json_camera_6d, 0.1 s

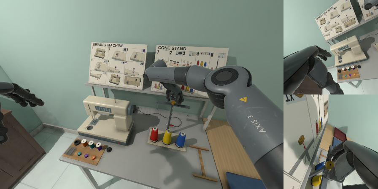R 192 37 668, 1 83 56, 89 25 -38, 37, tips 16 20 123, 26 73 125, 6 74 125, -13 40 67. L -315 60 286, 4 79 61, 13 60 -79, 96, tips 17 13 122, 29 -106 123, 6 -107 125, -18 -107 121. Base. Head -3 34. Camera 728, 0 -83 -56
{"right": {"position": [0.192, 0.037, 0.668], "rotation": [0.456, -0.497, 0.738, 0.890, 0.248, -0.383], "gripper": 0.037, "thumb": [0.016, 0.020, 0.123], "index": [0.026, 0.073, 0.125], "middle": [0.006, 0.074, 0.125], "ring": [-0.013, 0.040, 0.067]}, "left": {"position": [-0.315, 0.060, 0.286], "rotation": [0.991, -0.109, 0.077, 0.127, 0.597, -0.792], "gripper": 0.096, "thumb": [0.017, 0.013, 0.122], "index": [0.029, -0.106, 0.123], "middle": [0.006, -0.107, 0.125], "ring": [-0.018, -0.107, 0.121]}, "base": [0.000, 0.000, 0.000], "head": [-0.054, 0.593]}

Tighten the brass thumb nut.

{"right": {"position": [0.192, 0.036, 0.666], "rotation": [0.037, -0.559, 0.828, 0.999, 0.014, -0.036], "gripper": 0.037, "thumb": [0.017, 0.020, 0.123], "index": [0.026, 0.073, 0.125], "middle": [0.006, 0.074, 0.125], "ring": [-0.013, 0.040, 0.066]}, "left": {"position": [-0.315, 0.060, 0.285], "rotation": [0.991, -0.109, 0.077, 0.127, 0.598, -0.791], "gripper": 0.096, "thumb": [0.017, 0.013, 0.122], "index": [0.029, -0.106, 0.123], "middle": [0.006, -0.107, 0.125], "ring": [-0.018, -0.107, 0.121]}, "base": [0.000, 0.000, 0.000], "head": [-0.054, 0.593]}
